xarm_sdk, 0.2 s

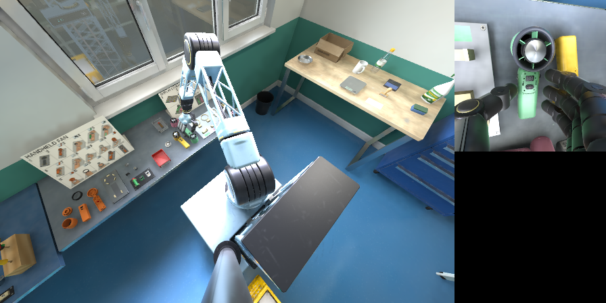R 718 -86 49, -13 25 -96, 6 97 24, 42, tips 0 -33 175, 30 32 178, 0 32 178, -30 32 178. Camera -11 160 1025, 36 -32 -88, -67 -75 0
arm.set_servo_cartesian([718.4, -86.5, 48.8, 165.7, -8.0, 178.3])
arm.set_gripper_position(235)
arm.move_thumb(0.0, -33.5, 175.4)
arm.move_index(30.3, 32.0, 177.6)
arm.move_middle(0.0, 31.9, 177.6)
arm.move_ring(-30.3, 31.9, 177.6)

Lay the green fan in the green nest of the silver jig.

arm.set_servo_cartesian([718.4, -85.1, 36.7, 165.8, -7.8, 178.2])
arm.set_gripper_position(245)
arm.move_thumb(0.0, -35.2, 175.2)
arm.move_index(30.3, 32.5, 177.7)
arm.move_middle(0.0, 32.5, 177.7)
arm.move_ring(-30.3, 32.5, 177.7)
